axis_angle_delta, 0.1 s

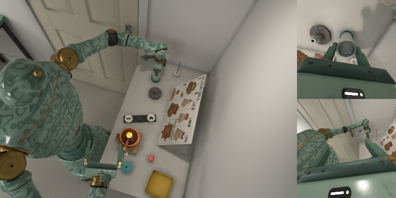R 373 -75 434, -23 97 -7, 96 21 -18, 110. L 463 530 119, 0 1 -100, -6 100 1, 57. Base. Camera 535 -202 1260, -6 41 -91, 96 27 6

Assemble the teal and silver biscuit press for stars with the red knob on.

right position: 0.0 0.0 0.0
left position: 0.0 0.0 -0.2; rotation: 0.00 0.00 -1.00 6.0; gripper: 4.7
base: 0.0 0.0 0.0
